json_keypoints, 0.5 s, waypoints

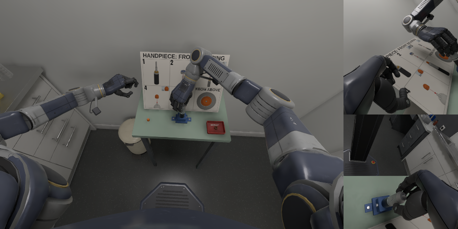R 500 -29 116, 0 -1 -100, -78 62 -1, 21, tips 14 29 124, 21 65 126, 4 65 125, -12 61 122, -28 63 109. L 560 204 161, 37 -61 -70, -37 60 -71, 16, tips 17 -25 107, 17 -69 108, 6 -44 74, -10 -40 66, -21 -39 60. Base. Head 3 58. Camera 104 6 692, 52 2 -85, 5 -100 0
{"right": {"points": [499.4, -27.5, 236.0, 516.1, -41.4, 116.2, 483.8, -15.6, 115.8], "thumb": [14.4, 28.8, 124.0], "index": [21.3, 65.4, 125.8], "middle": [4.1, 64.7, 124.8], "ring": [-12.4, 61.4, 121.9], "little": [-28.0, 63.2, 109.5]}, "left": {"points": [515.3, 276.4, 245.5, 553.5, 214.5, 148.3, 566.8, 192.9, 174.0], "thumb": [17.5, -25.0, 106.6], "index": [17.1, -68.7, 107.8], "middle": [6.4, -43.6, 74.0], "ring": [-9.9, -39.8, 66.4], "little": [-21.0, -39.4, 59.9]}, "base": [0.0, 0.0, 0.000], "head": [0.048, 1.018]}

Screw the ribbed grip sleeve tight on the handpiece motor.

{"right": {"points": [499.4, -29.8, 235.4, 497.3, -42.9, 115.5, 501.0, -18.5, 115.3], "thumb": [17.1, 41.4, 120.8], "index": [21.0, 55.2, 122.7], "middle": [3.7, 61.3, 124.0], "ring": [-12.4, 60.1, 122.0], "little": [-28.0, 61.9, 109.5]}, "left": {"points": [514.9, 275.0, 246.4, 553.1, 213.2, 149.1, 566.4, 191.6, 174.8], "thumb": [18.0, -25.3, 106.6], "index": [17.0, -68.8, 107.8], "middle": [6.4, -43.6, 74.2], "little": [-21.7, -39.5, 59.4]}}
